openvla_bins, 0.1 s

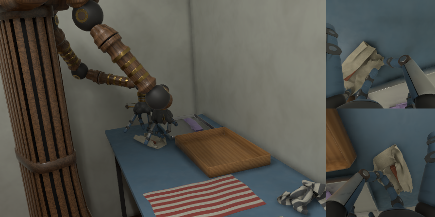R -8 162 1984, -1 91 41, -80 -25 55, 0, tips 0 -4 175, 146 0 157, -1 14 178, -146 0 158. L -112 124 2136, 8 96 26, -56 -18 81, 30, tips 0 25 179, 145 0 159, 0 -25 178, -146 0 157. Base. Camera 725, -8 -96 -26

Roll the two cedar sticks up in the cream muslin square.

128 128 128 128 128 128 0 128 128 128 128 128 128 128 128 128 128 128 128 130 129 125 128 119 125 36 128 129 129 129 128 127 128 126 129 127 128 127 128 128 128
